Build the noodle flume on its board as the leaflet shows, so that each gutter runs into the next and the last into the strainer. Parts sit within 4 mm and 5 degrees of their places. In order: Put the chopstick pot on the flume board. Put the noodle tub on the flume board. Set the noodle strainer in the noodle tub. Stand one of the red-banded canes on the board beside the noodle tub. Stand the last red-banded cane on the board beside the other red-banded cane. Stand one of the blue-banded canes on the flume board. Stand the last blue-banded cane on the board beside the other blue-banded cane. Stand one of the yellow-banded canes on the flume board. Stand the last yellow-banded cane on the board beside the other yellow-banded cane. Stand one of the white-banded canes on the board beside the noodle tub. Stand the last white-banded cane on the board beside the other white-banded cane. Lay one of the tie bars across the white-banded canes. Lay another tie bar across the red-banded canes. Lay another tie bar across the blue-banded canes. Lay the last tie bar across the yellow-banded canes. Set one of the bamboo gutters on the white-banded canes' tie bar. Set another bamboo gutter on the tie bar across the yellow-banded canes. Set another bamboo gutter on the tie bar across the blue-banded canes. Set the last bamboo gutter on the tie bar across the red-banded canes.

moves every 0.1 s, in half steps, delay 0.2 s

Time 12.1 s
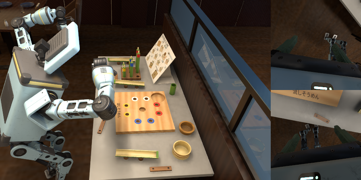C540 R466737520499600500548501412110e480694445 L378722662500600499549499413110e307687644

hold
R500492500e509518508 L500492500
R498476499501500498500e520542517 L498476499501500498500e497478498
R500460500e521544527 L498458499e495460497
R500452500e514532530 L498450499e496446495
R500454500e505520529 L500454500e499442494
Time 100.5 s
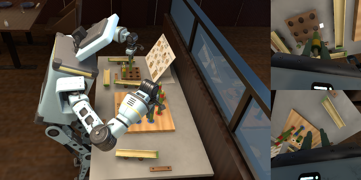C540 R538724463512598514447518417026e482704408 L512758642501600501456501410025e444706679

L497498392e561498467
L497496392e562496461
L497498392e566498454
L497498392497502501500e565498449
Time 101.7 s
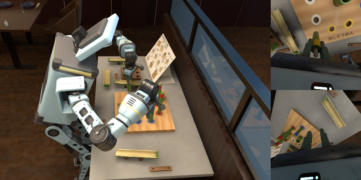C540 R538725463511598514447518417026e482704408 L509757572500600501456501410025e483705646

L494508393e534504404
L496512394e527504404
L497524404
L496530420
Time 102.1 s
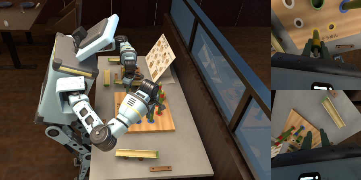C540 R538724463512598514447518417026e482704408 L507759546500600501456501410025e494706620

L498530447
L500530474
L500520493
hold
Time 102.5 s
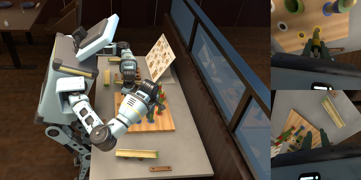C540 R538725463512598514447518417026e482704408 L507764532500600501456501410025e496709609

hold
hold
L500512500502500501500
L501526498
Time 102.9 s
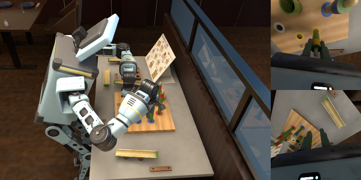C540 R538725463512598514447518417026e482704408 L507766531501600500456501410025e496710608

L501534498502500501500
L502534501502500501500
L502534501
L500532500
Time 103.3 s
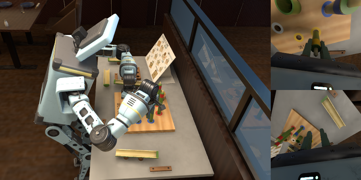C540 R538725463512598514447518417026e482704408 L507771530500600502456501410025e495713607

L500528500
L500522500e499504497
L500514500
hold
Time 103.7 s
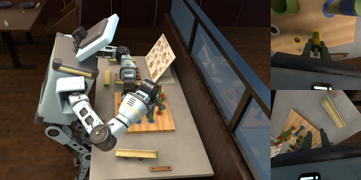C540 R538725463512598514447518417026e482704408 L507778531500600502456501410025e495717607

hold
hold
L500506500500500500517
hold
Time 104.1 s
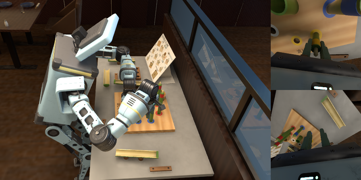C540 R538725463512598514447518417026e482704408 L507779530500600502456502410025e495716606

hold
hold
L500496500
L500482500
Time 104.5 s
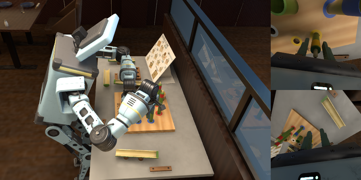C540 R538725463512598514447518417026e482704408 L507780530500600502456502410042e495717606

L502464501
L502442501
L500426500
L499428506
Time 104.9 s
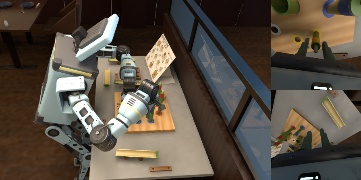C540 R538725463512598514447518417026e482704408 L507774531500600502456502410042e495715607

L498438518
L497448546e496468545
L496456575499500502503e489472574
L494464593
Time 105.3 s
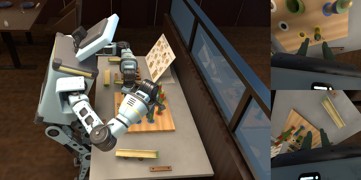C540 R538725463512598514447518417026e482704408 L507760533500600502456502410042e496707609

L493472602500500500500
L493480606
L493484606
L491488605e454492592
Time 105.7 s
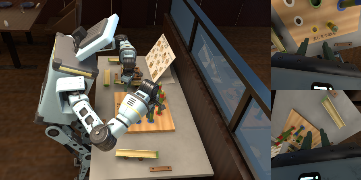C540 R538725463512598514447518417026e482704408 L506752554500600501456501410045e492703627

L493490606500500500500
L493492606
L492496608
L492496608
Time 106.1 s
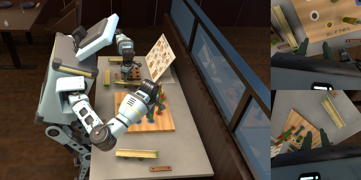C540 R538724463512598514447518417026e481704408 L504750576500600501456501410045e482702648

L492498608
L493500606e424500566
L493504606500500500500e421502559
L492506608e417504554
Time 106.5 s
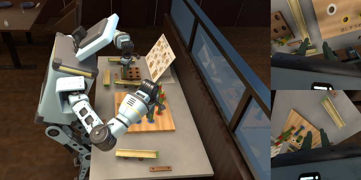C540 R538725463512598514447518417026e481704408 L503749600500600501456501410045e467704665

L492508608
L493512606
L492518603
L492526596
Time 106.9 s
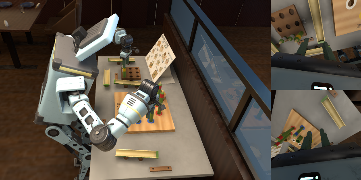C540 R538724463512598514447518417026e482704408 L501750623500600500456500410045e449705677

L493532583
L497534554
L499530528
L499518509
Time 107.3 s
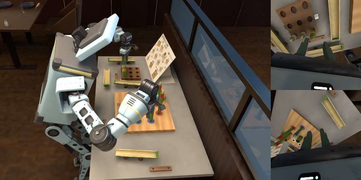C540 R538724463512598514447518417026e482704408 L500756642500600500456500410045e435707683

hold
hold
L500500500
L500502500
L498516499
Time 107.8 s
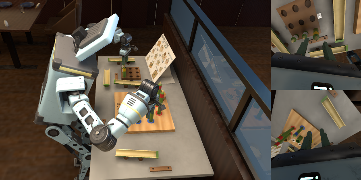C540 R538725463512598514447518417026e482704408 L500760644500600500456500410045e432709683

L497532498
L496546500
L499554502499500497500e492508502
L499558502
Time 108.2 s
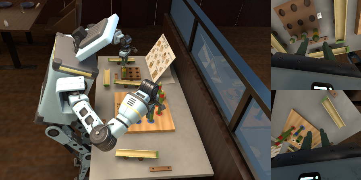C540 R538725463512598514447518417026e482704408 L499764644500600500456500410045e432710683

L500552500
L500546500
L500536500
L500520500
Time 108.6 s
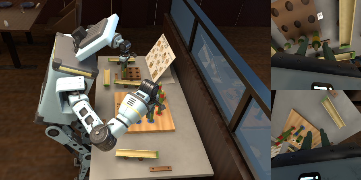C540 R538725463512598514447518417026e482704408 L499776644500600500456500410045e432712683

hold
L500500500
L500500500500500500460
L500500500500500500460
L500500500500500500460
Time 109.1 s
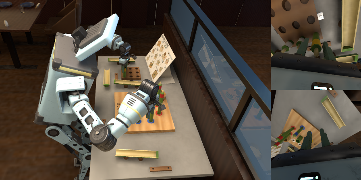C540 R538725463512598514447518417026e482704408 L499780644501600500455500410045e432714683

L500500500500500500470
hold
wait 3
L500484500
L500464500
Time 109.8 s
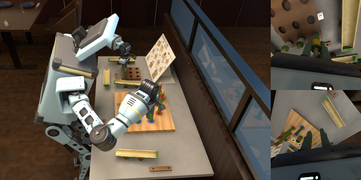C540 R538725463512598514447518417026e482704408 L499780644501600500456500410025e432714683

L501448498
L499444497
L501446484
L504452467
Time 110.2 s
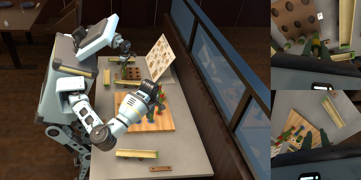C540 R538725463512598514447518417026e482704408 L499773644501600500456500410025e431712683

L507454443e540482489
L509452421
L509456407
L509462402
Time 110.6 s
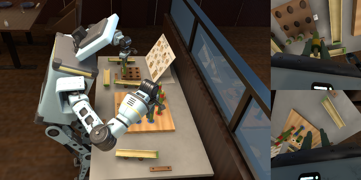C540 R538725463512598514447518417026e482704408 L500762637501600500456500410025e436709682

L509472399
L508478397e579486457
L509488395e581486449
L509494395
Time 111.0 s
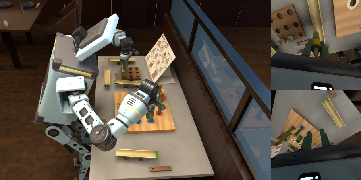C540 R538725463512598514447518417026e482704408 L501754616501600501456501410025e451707676

L507500394
L509504395
L508512397
L508518397
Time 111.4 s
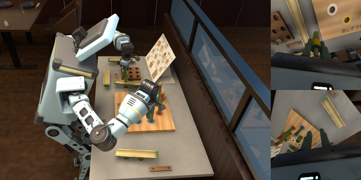C540 R538725463512598514447518417026e482704408 L503752594501600501456501410025e469705664

L507524398e558506418
L508530401500500500500e551508419
L505534409e543514420
L505538420e533520429
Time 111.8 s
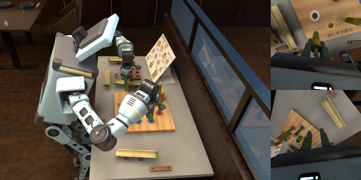C540 R538725463512598514447518417026e482704408 L504756572501600501456501410025e483706646

L504532444
L503524469
L500514488
hold
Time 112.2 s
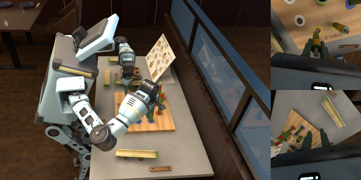C540 R538725463512598514447518417026e482704408 L505763555501600501456501410025e490710631

L500500500
hold
L500502500
L500512500
L498526499502500501500
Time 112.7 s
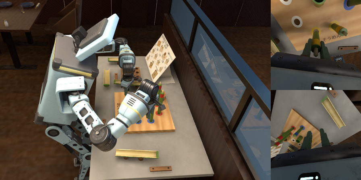C540 R538725463512598514447518417026e482704408 L505765553501600501456501410025e491711630

L498536499
L498540499501500498500
L500538500501500498500
L499534502
